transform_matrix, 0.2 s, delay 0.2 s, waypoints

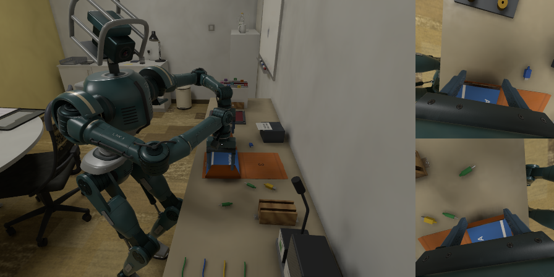R 454 50 879, 2 -8 -100, -94 -34 1, 81. L 344 359 877, -3 8 -100, 94 34 0, 80. Base. Camera 762 -697 1435, -39 79 -47, 90 43 -2
right matrix: 0.335 -0.942 0.020 0.454 -0.939 -0.335 -0.078 0.050 0.080 0.008 -0.997 0.879; gripper: 0.081
left matrix: -0.336 0.941 -0.029 0.344 0.938 0.338 0.077 0.359 0.083 -0.001 -0.997 0.877; gripper: 0.080
base: 0.000 0.000 0.000

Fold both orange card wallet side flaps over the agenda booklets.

right matrix: 0.339 -0.941 0.015 0.454 -0.938 -0.339 -0.075 0.051 0.076 0.011 -0.997 0.879
left matrix: -0.339 0.940 -0.020 0.344 0.937 0.340 0.077 0.358 0.080 0.007 -0.997 0.877
